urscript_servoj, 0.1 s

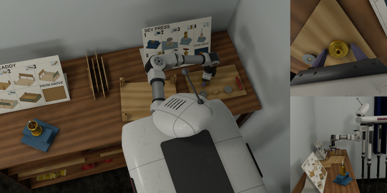R joints 5 92 108 89 87 72 -150, 606 -414 23, -1 0 -100, 83 -56 0, 76. Torso joints 668. Base. Camera -166 280 1714, 40 -16 -90, -30 -95 4
servoj([0.0956, 1.6122, 1.8766, 1.5571, 1.5164, 1.2626, -2.6094])
rq_move(78)
set_torso([0.668])
set_base([0.000, 0.000, 0.0000])

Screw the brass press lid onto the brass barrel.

servoj([0.0949, 1.6135, 1.8756, 1.5582, 1.5156, 1.2634, -2.6096])
rq_move(148)
